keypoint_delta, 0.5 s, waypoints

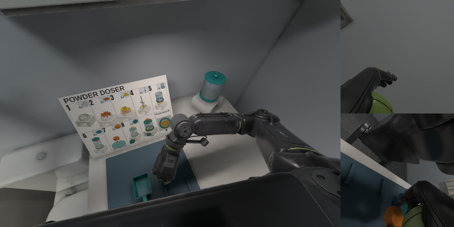R -32 518 100, -37 93 4, -10 0 -100, 19, tips 15 22 124, 14 69 125, 6 43 65, -10 41 58, -21 41 52. L -591 72 130, 40 -17 90, 88 33 -33, 96, tips 15 12 123, 21 -106 124, 4 -106 125, -13 -107 122, -28 -104 102. Base. Head -10 53. Camera 1421, 0 80 60, 100 0 0

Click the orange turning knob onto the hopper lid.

R548422571520501516504501550t503534488i506467487m500501498r499503498l500500499 L501500500
